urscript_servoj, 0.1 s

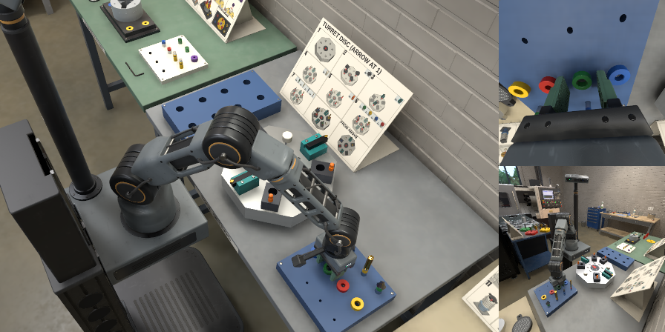R joints 48 41 95 0 44 -48, 391 -367 56, 0 0 -100, 1 100 0, 47. Torso joints 527. Base. Camera -91 -718 1153, 34 52 -78, 85 -52 2
servoj([0.8365, 0.7236, 1.6520, -0.0007, 0.7619, -0.8309])
rq_move(127)
set_torso([0.527])
set_base([0.000, 0.000, 0.0000])

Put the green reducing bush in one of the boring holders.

servoj([0.8366, 0.7377, 1.6508, -0.0007, 0.7488, -0.8309])
rq_move(236)
set_base([0.000, 0.000, -0.0003])
